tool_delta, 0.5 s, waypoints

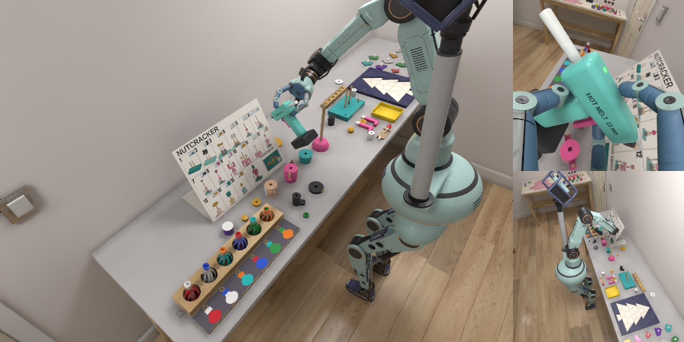R 59 655 959, -57 34 -75, -70 28 66, 59, tips 0 -37 146, 31 18 146, -34 20 147. Base. Camera 970, -4 70 71, 100 6 0

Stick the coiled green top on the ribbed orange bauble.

R487435626524504520485t500506498i495497499m507493497 B500500500
